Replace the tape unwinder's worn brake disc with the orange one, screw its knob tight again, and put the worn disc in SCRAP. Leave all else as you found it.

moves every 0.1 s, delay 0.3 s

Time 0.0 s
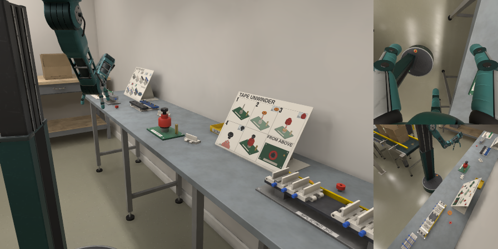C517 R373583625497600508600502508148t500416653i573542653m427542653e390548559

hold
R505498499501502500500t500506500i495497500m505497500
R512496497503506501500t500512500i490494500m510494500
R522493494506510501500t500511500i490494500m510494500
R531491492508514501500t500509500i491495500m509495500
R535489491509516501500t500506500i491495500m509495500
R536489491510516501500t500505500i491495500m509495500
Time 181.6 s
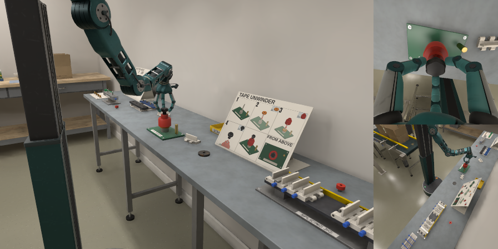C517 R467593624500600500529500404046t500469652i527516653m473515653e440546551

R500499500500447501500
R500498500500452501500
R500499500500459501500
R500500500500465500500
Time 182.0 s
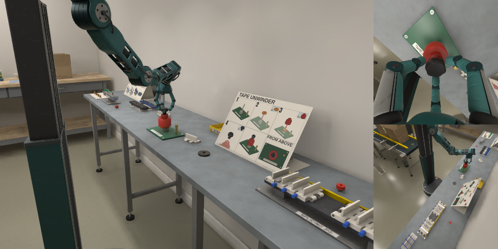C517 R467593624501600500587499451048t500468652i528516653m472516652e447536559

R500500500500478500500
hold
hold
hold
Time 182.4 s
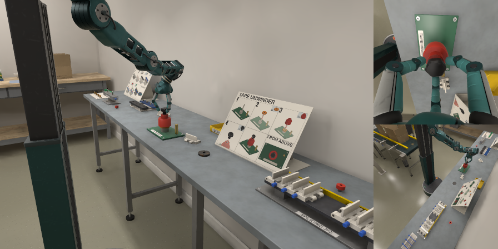C517 R467593624500600500599500510049t500467652i528516653m471517653e452520570

R500499500500501500500t500505500i495497500m504497500
R500499500500502500500
R500500500500503500500i495497500m504497500
R500500499500505500500t500501500i498499499m501499500
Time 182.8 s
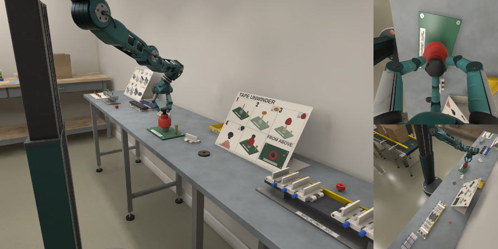C517 R467593624500600500598500518049t500467652i528516653m471517653e453517572

R500500499500508500500t500511496i485491493m514492494
R500501499500514500500t500522490i473484484m527484485
R501501500500528500500t500528486i464479476m535480477
R501500500500541500500
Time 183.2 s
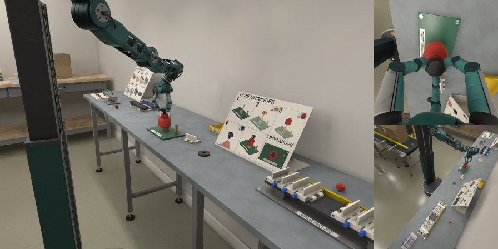C517 R467593624500600500599500514042t500471653i525514653m474515653e452519571

R500499500500547500500
R500500500500548500500m533481479
R500500499500549500500
R500499499500549499500
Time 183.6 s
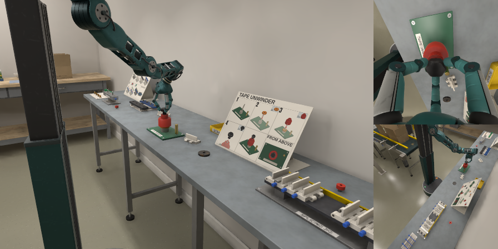C517 R467593624500600500597500478038t500473651i524514652m476514652e450530564

R500499499500549499500
R500500499500549499500
R500499499500549500500
R500499499500547500500
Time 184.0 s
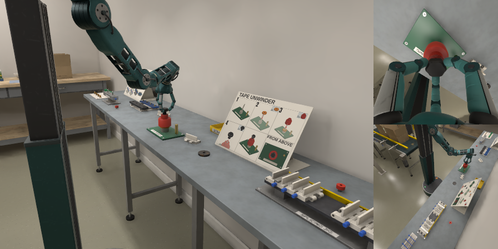C517 R467593624500600499561500421038t500473651i524514652m476514652e444542554

R500499499500538499500
R500499499500527499500
R500499499500515500500
R500499499500507500500
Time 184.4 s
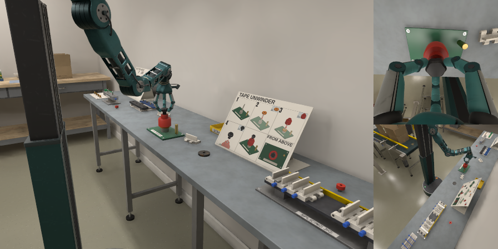C517 R467593625499600500499500400038t500473651i524514652m476514652e437548549

hold
hold
hold
Rt500520491i473485485m527485485
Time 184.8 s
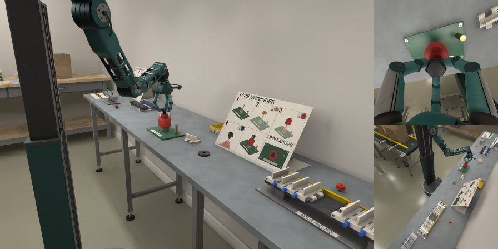C517 R467593624500600501477500403038t500473651i523513652m476514652e435549549

R499499499500502500500t500507497i490494496m510495496
R499499499500501500500t500499500i501500500m500500501
R499499499500500500500t500499500m499500500
Rt500499500i501501500m499501500
R500497500499499500500t500499500i501501500m498501500
R500486500t500495500i505503500m495503500
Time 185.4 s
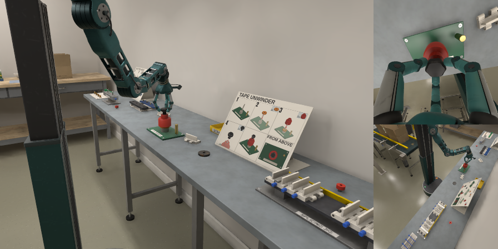C517 R467593624500600500478500402041t500471652i525514652m474515653e435549549

R501474498500499500500t500487500i512507500m491505500
R507470490t500486500i513508500m489507500
R514474478500502500500
R523485465500505500500i504503500
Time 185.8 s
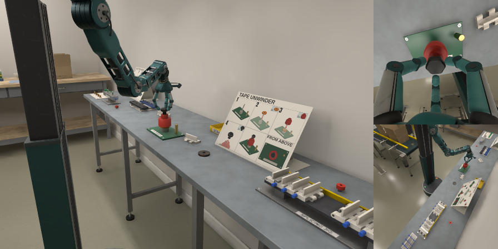C517 R467589624500600500480500402049t500467652i528516652m471517652e436549549

R529495456500506500500
R532500451499507500500
R533500450499507500500
R533500451499507500500
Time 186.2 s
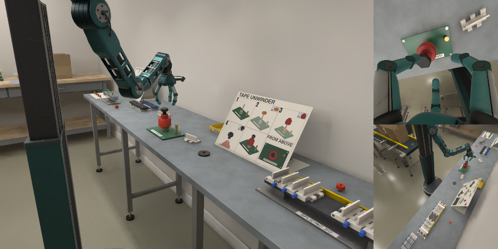C517 R474580614500600501476501403073t500455652i539523653m462522652e438550546

R533501451499508500500
R532501450499508500500
R533500450500507500500
R533500450500507500500
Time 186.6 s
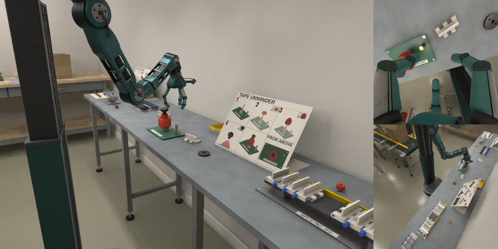C517 R487580594500600500466500406073t500455652i539523653m461522652e441554536

R533500451499507500500
R533501451499508500500
R532503452499508500500
R531511453500507500500
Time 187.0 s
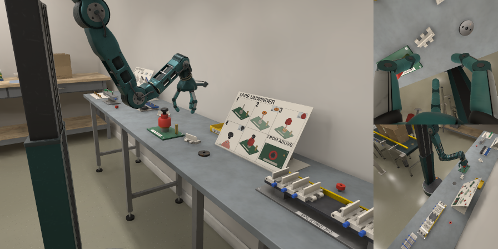C517 R501581573500600501456501410073t500455652i539523653m461522652e444555527

R528522457500506500500
R522537467499505500500
R515548478499503499500
R507555489
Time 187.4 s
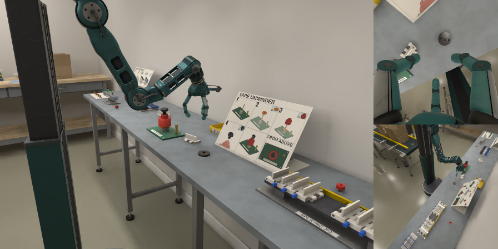C517 R514584554500600501447500415073t500455652i539523653m461522652e449555519

R501556497500501499500
R499546501
R499534501
R500518501
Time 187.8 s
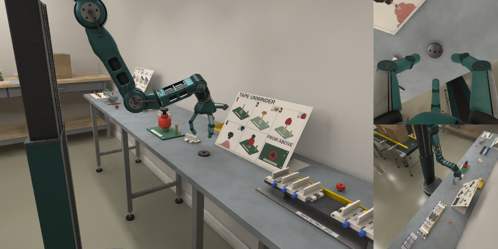C517 R519603545499600500444500417073t500455652i539523653m461522652e447556515

R499508500
hold
hold
hold
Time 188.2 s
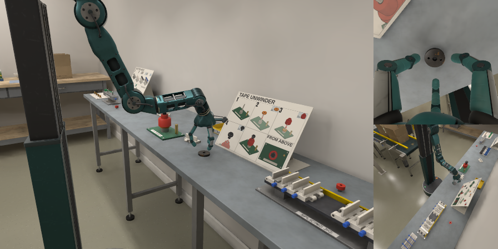C517 R519615545500600500443500418073t500455652i539523653m461522652e445557514

R501506501i499499500m501499500
R502514501t500508499i490494498m510494498
R502519501t500502500i498499500m502499500
R501520500t500506500i492496499m507496499
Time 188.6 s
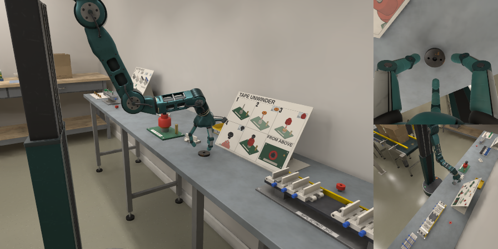C517 R519616545500600500443500418073t500455652i539523653m461522652e445557514

R500517500t500499501i503502501m497502501
R499512500
R500506500
R500502500
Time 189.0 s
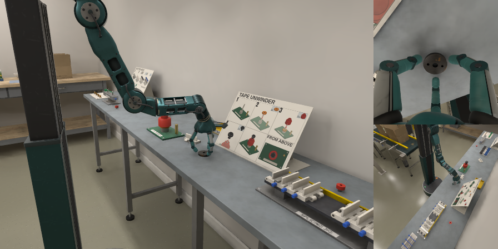C517 R520623546500600500443500418061t500460652i533519652m467519652e446557514

Rt500499500m498501500
Ri502501500
Rt500503500i498499500m502499500
Rt500508500i496498500m504498500
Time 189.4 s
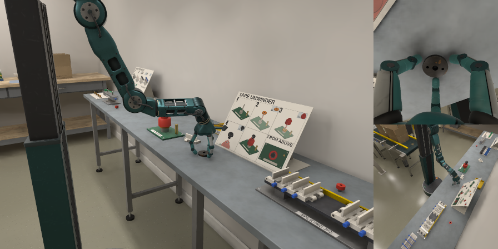C517 R520625546500600500443500418066t500458653i535520652m465520652e447557515

Rt500505500
Rt500505500i496498500m504498500
Rt500504500i496498500m504498500
Rt500504500i496498500
Rt500500499i496498500m499500500
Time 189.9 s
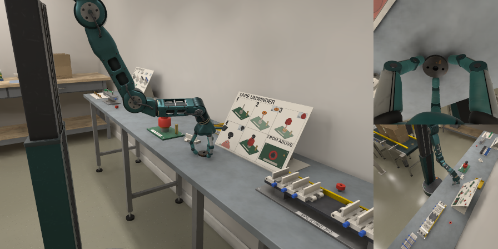C517 R520625546500600500443500418058t500464653i533519652m467519652e447557515

Rt500508497i491495497m510494497
Rt500517494i482489493m520488493
Rt500524491i474485487m528483487
R500499500t500522492
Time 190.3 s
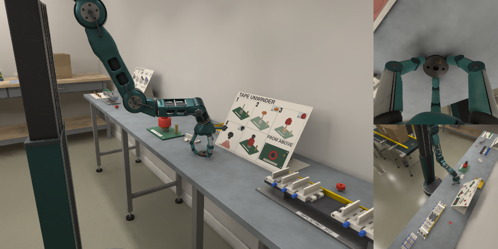C517 R520625546500600500443500418055t500465652i530517652m468519652e447557515

R500489500i476486489m527484488
R500476500
R501461501500500499500m527484488
R501452503501499498500
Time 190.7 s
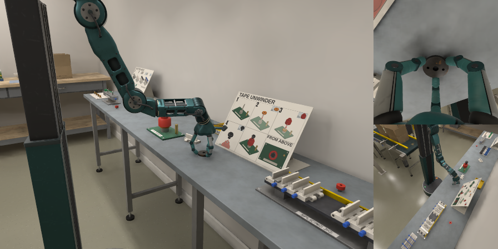C517 R520625546500600500443500418051t500467652i528516651m469518652e447557515

R504451509503498494500
R506458516505496489500
R508470521506495486500
R509480523507495484500
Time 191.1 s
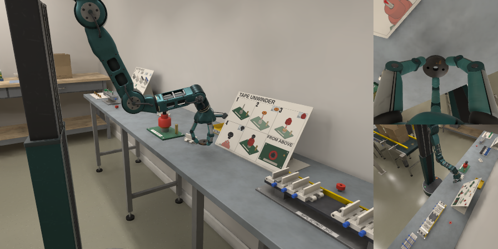C517 R520609547503600501444503417051t500467652i528516651m469518652e445557514

R510485523507495483500
R510485522507495483500
R510485523507495483500
R511485525508495484500
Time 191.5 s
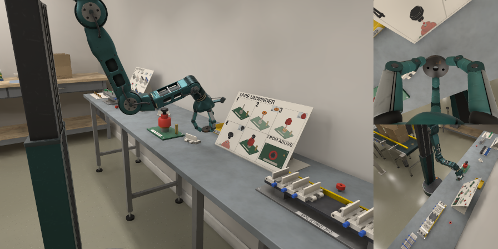C517 R524597555523597511452521415051t500467652i528516651m469518652e442559515

R512485532508495484500m527483488
R515484538507496486500i476487489m526483488
R516486545506497490500i476487489m526483488
R517488549505498495500i476487489m526483488
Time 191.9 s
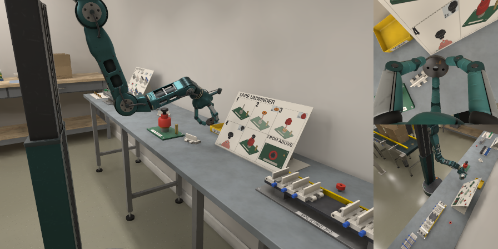C517 R529590566543587523465539415051t500467652i528516651m469518652e437560515

R516492552503500501500i476487489m526483488
R516494552501502505500i476487489m526483488
R515497553500504510500i476487489m526483488
R514499552499505514500m526483488
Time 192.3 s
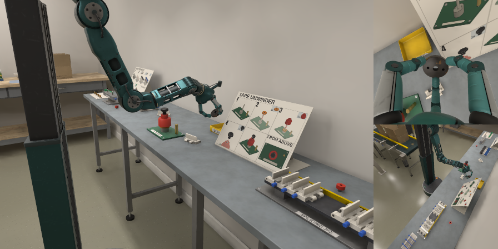C517 R536585585552580531474549417051t500467652i528516651m469518652e442558520

R513500548498505515500m526483488
R511501542497504515500m526483488
R509501535498504513500m526482488
R507501527498503511500m526482488
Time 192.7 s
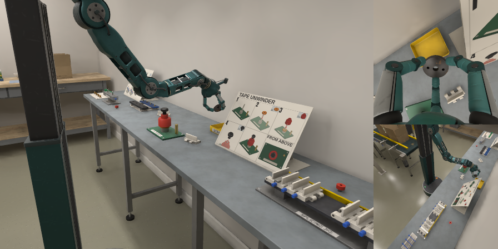C517 R542584606541587527462544419051t500467652i528516651m469518652e456547535

R504501515499502507500m526482488
Rm526482488
Rm526482488
Ri476487490m526482488
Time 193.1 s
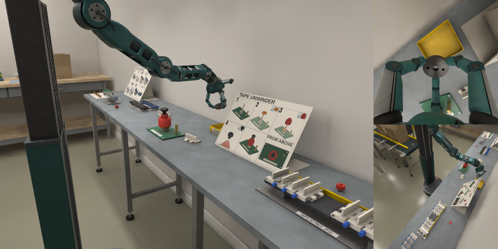C517 R545585620526594523451533419051t500467652i528516651m469518652e469527550

Ri476487490m526482488
Ri476487490m526482488 B506500500
Ri476487489m526482488 B520500500
Ri476487489m526482488 B534500500
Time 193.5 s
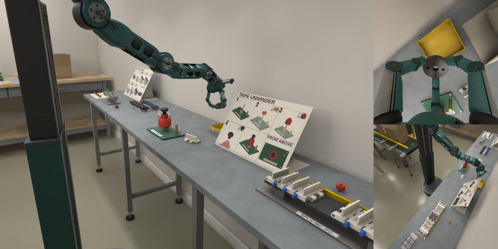C517 R545585620525594523451533420051t500467652i528516651m469518652e471523552

Ri476487489m526482488 B538500500
Ri476487489m526482488 B530500500
Ri476487489m526482488
Ri476487489m526481488
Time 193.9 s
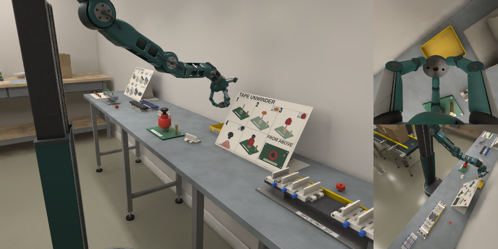C517 R552584623526594523451533420051t500467652i528516651m469518652e478523554

Ri476487489m526481488
Ri476487489m526481488
Ri476487489m525481487
Ri476487489m525481487
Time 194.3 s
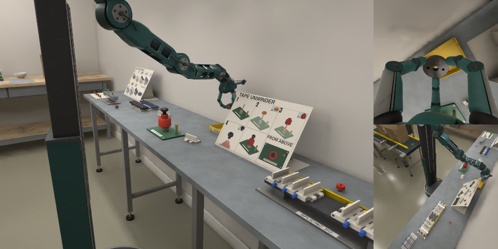C517 R561587626525594522450532419051t500467652i528516651m469518652e485523557

Ri476487489m525481487
Ri476488489m526481487
Ri476488489m526481487
Ri476488489m526481487
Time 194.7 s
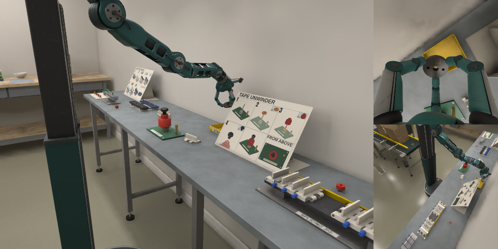C517 R558585625526594523451533420051t500467652i528516651m469518652e485523557

Ri476488489m526481487
R501503500i476488489m526481487
R503509501i476488489m526481487e500507500
R502515501i476488489m526481487e500515500
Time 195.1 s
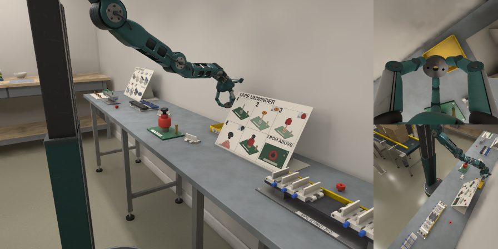C517 R558585625526594523451533420051t500467652i528516651m469518652e485523557

R500521500i476488490m526481487e500521500
R499524499i476488490m526481487e501521501
R499527499i476488490m526481487e502520501
R500526500i476488490m526480487e501520501
